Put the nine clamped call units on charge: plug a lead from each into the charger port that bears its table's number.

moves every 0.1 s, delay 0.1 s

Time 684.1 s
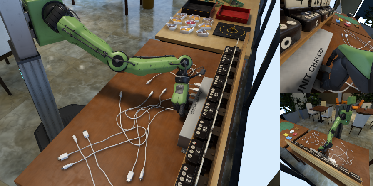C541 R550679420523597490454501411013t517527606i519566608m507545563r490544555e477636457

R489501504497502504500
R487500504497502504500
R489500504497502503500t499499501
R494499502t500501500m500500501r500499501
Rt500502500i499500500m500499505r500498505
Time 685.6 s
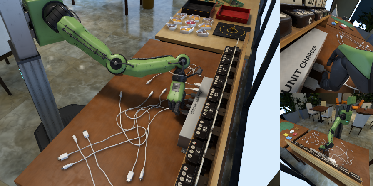C541 R545679421518597484452495413012t518528607i518566608m507543574r490540566e474638455

R499502500
Ri501494499
R500501500i500496499
R501500499t500501500
R502500499t500502499i500498500
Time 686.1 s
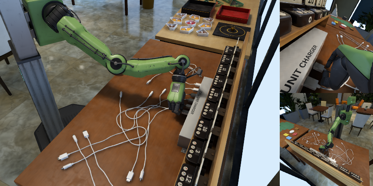C541 R545679421518597484452495413004t518533607i519559608m507543574r490540566e474639455

R503499499501499499500t500503499
R504499499t500500499
R505499499501499499500t501503498i501495498m500500498r500500498
R506499498501499498500t502506497i501492496m500500497r500500497
R508499498501499498500t502507497m500500497
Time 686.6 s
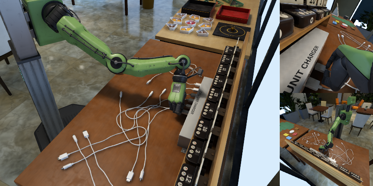C541 R546679421519597486452496412001t516535606i518558608m507543574r490540565e475638456

R509499498501499498500m500500497r500500497
R506500498501499499500t501504499m500500497r500500497
Rt501503499i501495498m500500497
Rt501502499i501495498m500500497r500500497
Rt501501500i501496499m500500497
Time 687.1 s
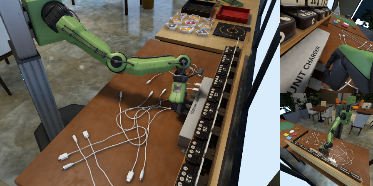C541 R547679421520597487453499412000t517538605i519556607m507543569r490540561e476637456

Rt501500500i501497499
R503500498500500500500i500499499m500500501r500500501
R501500499499500500500t500499500i500500499m500500502r500500502
R499497500499500501500t500497500i500502499
R498493500499500501500t500496501i500503499
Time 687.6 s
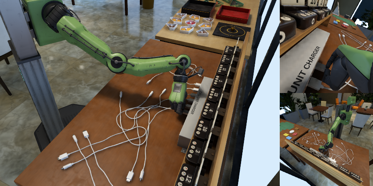C541 R547679421520597487453498412000t517539604i519556608m507543567r490540560e475637456

R497488501i500502500
R495485502500501502500i499502501m500500502r500500501
R493481501500504501500m500500504r500500503
R492479499501508500500t501499501i500501500m500500502r500500504
R492482495502511499500m500500502r500500504
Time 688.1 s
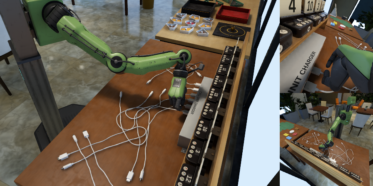C541 R545671421518597485449496414001t517535605i518560608m507543571r490540562e475636455

R493487491503514498500m499500502
R493492487502516496500t500499501
R493495485501516496500m500500502
R493497484501515496500m500500502
R493498484500514496500
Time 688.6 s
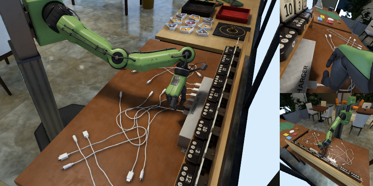C541 R541666415520597484429503430003t517533607i518560608m506543573r490540566e478630454

R495499490500509497500
hold
hold
B500500499
B505500493
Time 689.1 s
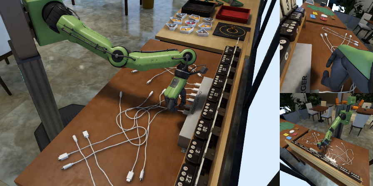C541 R540666412521596482422505438003t517533607i518560608m506543574r490540566e478627454

B513500481
R501500500 B523499463
R501501500 B532498445
R500500498500501500500 B540497431
R499500498 B546496423
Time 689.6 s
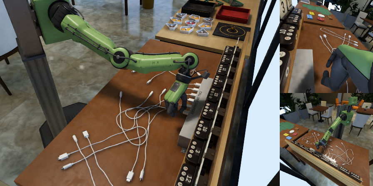C541 R539665405520596481418505443003t517533607i518560608m506543574r490540566e481627451

B550495416
B553494414
B554494414
B553494419
B550494425
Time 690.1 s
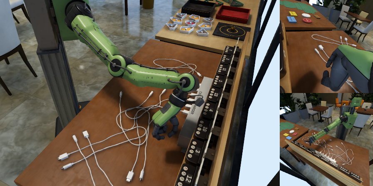C541 R522666371513596475404505472003t517533607i518560608m506543574r490540566e481627435

B545495434
B538496446
R500500501 B530496459
B521497472
R500499501 B511498488
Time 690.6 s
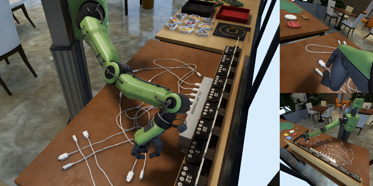C541 R506666353507596473401505491003t517533607i518560608m506543574r490540566e477627422

R501499502
hold
hold
hold
hold
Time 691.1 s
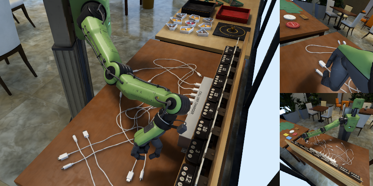C541 R505666352507596473400506493003t517533607i518560608m506543574r490540566e478627421

hold
hold
hold
hold
hold
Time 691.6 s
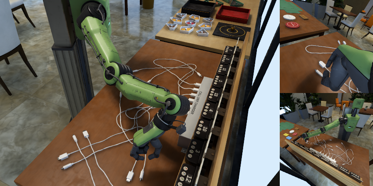C541 R505666352507596473400506493003t517533607i518560608m506543574r490540566e478627421

R493501501502506499500 B500500500
R485503501503513499500
R481503501504516498500
R482504502504516498500
R482507503502515500500
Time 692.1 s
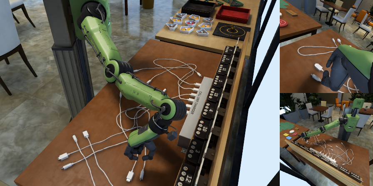C541 R499667352505597477401508511003t517533607i518560608m506543574r490540566e479624420

R483511504500513502500
R489514504497508505500
R495515504496502506500
R499510503497500505500
hold
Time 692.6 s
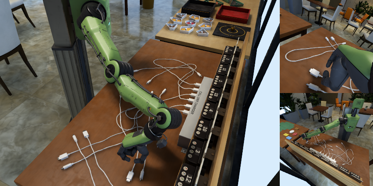C541 R493673354495596474403502526003t517533607i518560608m506543574r490540566e479624420

R500500500500500500500
hold
R500500500
R500502501499500500500t500496500i499504500
R503514504497503501500t500493501i499506500e503506505
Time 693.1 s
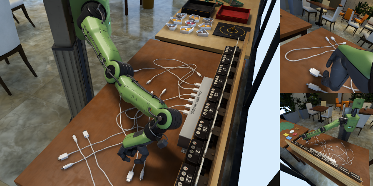C541 R493674354495596473403502526003t517533607i518561608m506543574r490540566e479625421

R505527507494505501500
R504529505495504501500t500497500
R501518499497501499500t500499499i500501500
R497509496
R497502493499499498500
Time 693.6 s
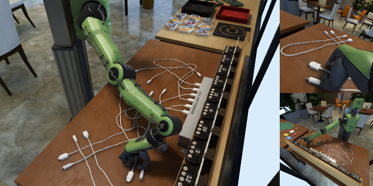C541 R494684355493594467405504530013t517527607i517566608m506543574r490540566e481629423

R497500491499499498500
R497500490499498497500
R496500490498498497500
R496500490e498496499
R497501492498499498500
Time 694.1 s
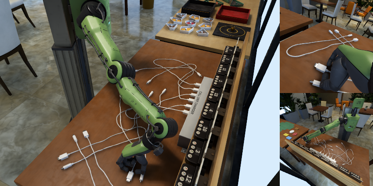C541 R492685350498594465404508528013t517527606i517567608m506543574r490540566e481626422

R498503493499499499500
R499502495499499499500
hold
hold
hold
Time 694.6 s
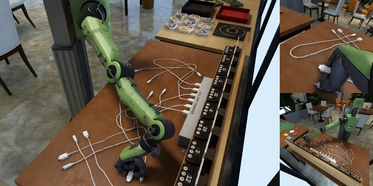C541 R491685347501593463404511526013t517527606i517567608m506543574r490540566e480626421

Rt500504500i500496500
Rt500505500i500495500
Ri501495500
Rt500503500i501495500
R500502501i501495500
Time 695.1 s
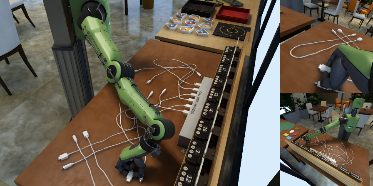C541 R491685347501593463404511526007t518531606i518562608m506543574r490540566e480626421

Rt499501499i500497498
Rt500508495i501490494m500500497r500500498
Rt501516492i503485490r500500497
Rt502517491i504483489m500500497
Rt501519491i504481489m500500497r500500497
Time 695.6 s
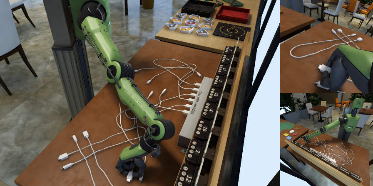C541 R491685347501593463404511526005t518532606i518561608m506543572r490540563e480626421

Rm500500497r500500497
Rm500500497
R500497500i504481488m500500497r500500497
R500490500501501500500
R502480500t501515492i503483490m500500497r500501497
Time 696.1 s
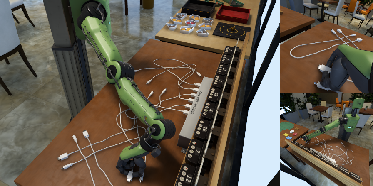C541 R491684347500593463404511526005t518532607i518561609m506543567r490540559e480626421

R505471501501500500500t500510494i502487492m500500497
R515468501500495499500t500507497i501491495r500501498
R526470502499490498500t500506497m500501498r500501499
R533475504498487497500r500501499
R532481504498486497500i502492495m500501499r500502499
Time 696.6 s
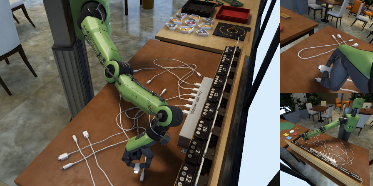C541 R499670348505593463402513518005t518532607i518560609m506544563r490542556e479624420

R523488503498490498500m500501499
R510495501499495499500
hold
hold
hold
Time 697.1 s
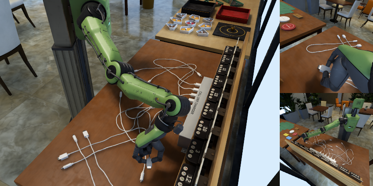C541 R507666349512592463401515505006t518532606i519560609m506545562r490544555e480626421

hold
B499500502
B490500511
B474499526
R500499502 B459499541
B450498549
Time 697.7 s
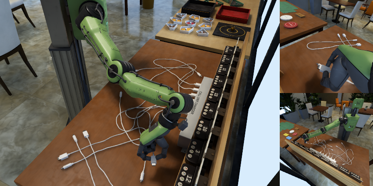C541 R512667353514592464401515500006t518532606i519560609m506545562r490544555e480626423

B447498552
B452498549
B464499537
B480500520
hold
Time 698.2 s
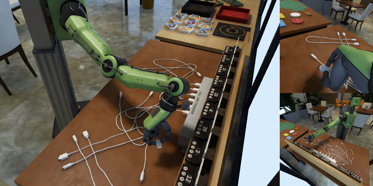C541 R516666368520592466403516484006t518532606i519560609m506545562r490544555e474626433

R501501499
hold
hold
hold
hold
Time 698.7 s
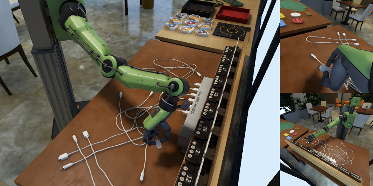C541 R516666368520592466403515484006t518532606i519560609m506545562r490544555e473626433

hold
hold
hold
R501500503500499501500
R506502514501495504500
R511505526502490506500
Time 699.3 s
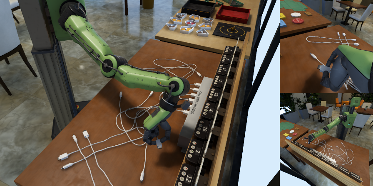C541 R516666369520592466403515483006t518532606i519560609m506545562r490544555e473626433

R515508529500486506500t501506498i501491494
R516509523497484504500
R511508516494484503500
R506506512492484503500t500507497i502491494
R503504512492484504500
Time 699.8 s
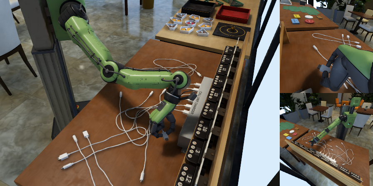C541 R523669380519593469407506463006t519532607i518560608m506545562r490544555e471636436

R502503513493484504500t500509496i502489494
R503502515494484504500t500511495i503488492
R504502518495483504500t500513494i503486491
R505503523496483504500t500514493i503485490
R505503526498483504500t501516492i502483489
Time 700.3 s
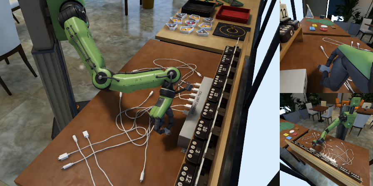C541 R525671388523590463424492435006t519532607i520560608m506545562r490544555e461644434

R507503530499483503500t501514493i501485490
R509503533501482503500t501515492i503484490
R513505537503483502500t500511495i502488493
R516506539506485501500t500508496i499489493
R521509531509491500500t500506497i499492495
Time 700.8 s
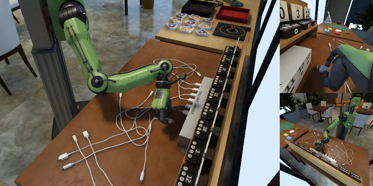C541 R529673404529591470449488415005t519532607i520560608m506545562r490544555e456650435

R525510519510497499500
R524511505508499499500
R519509497505499498500t500507497i502491495
R510505496
Rt500506497
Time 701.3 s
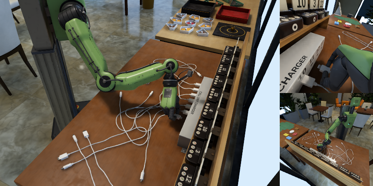C541 R540678412532594485456501410006t519532607i518560608m506545562r490544555e464653442

hold
hold
R503499498
R505499497501501499500
R506499497501501498500
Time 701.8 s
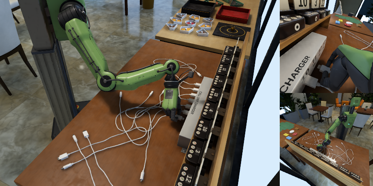C541 R541679412533593486457502410006t519532607i518560608m506545562r490544555e465652443

R505499497
R505499497500499499500
R505500497500498500500
R504500498
R504500498t501507497
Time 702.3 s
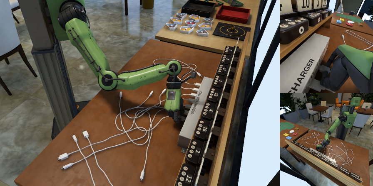C541 R544678410535593487457503410006t518532607i518560608m506545562r490544555e466651443

R504501498500500499500t501509496i502489493
Rt501511495i502487492
R502501499t503512494i503486491
Rt503514493i504484490
Rt503516492i503483489
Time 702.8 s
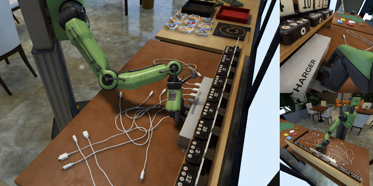C541 R545678410535593488457504410006t517532607i518560608m506545562r490544555e467651443

hold
hold
R502501499
R504502498500499500500
R505502498501499500500
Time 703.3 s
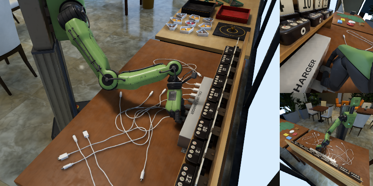C541 R545678410535593488457504410006t518532607i519560608m506545562r490544555e467651443

R505501498
hold
hold
hold
hold
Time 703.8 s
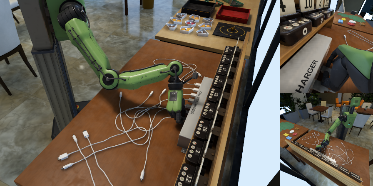C541 R546678409535593489458505409006t517532607i519560608m506545562r490544555e468651444

R501501500500500500500
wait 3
Rt504514493i502486491
Rt502506497i501494497
Rt500499500i500501500
R501502500t500498500i500502500
